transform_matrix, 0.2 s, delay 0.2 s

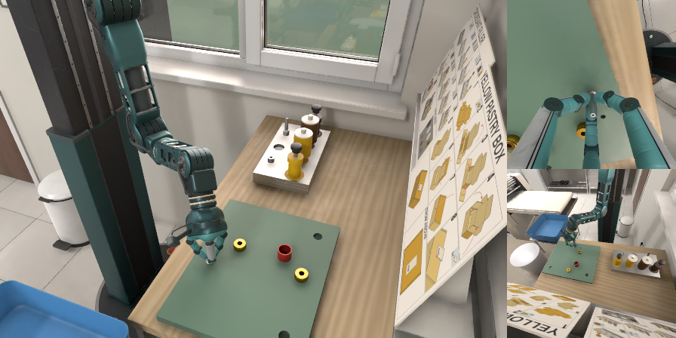R 413 -197 49, 0 0 -100, -65 76 0, 8, tips 0 -11 152, 11 7 152, -11 6 153. Base. Camera 793 -720 810, -35 71 -61, 90 44 -1
matrix: -0.758 -0.652 0.002 0.413 -0.652 0.758 0.003 -0.197 -0.004 0.001 -1.000 0.049; gripper: 0.008; thumb: 0.000 -0.011 0.152; index: 0.011 0.007 0.152; middle: -0.011 0.006 0.153
base: 0.000 0.000 0.000

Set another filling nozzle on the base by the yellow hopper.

matrix: -0.742 -0.671 -0.002 0.409 -0.671 0.742 -0.002 -0.140 0.003 0.000 -1.000 0.084; gripper: 0.000; thumb: 0.000 0.005 0.143; index: -0.008 -0.005 0.139; middle: 0.009 -0.005 0.138
